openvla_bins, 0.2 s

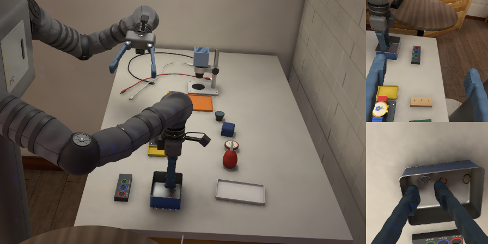R -38 175 1434, -7 86 50, 1 50 -87, 24. L -165 -168 1563, -13 81 -57, -99 -12 5, 124. Camera 944, 7 -85 -52

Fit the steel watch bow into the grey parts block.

131 135 136 122 129 129 31 128 128 128 128 128 128 255
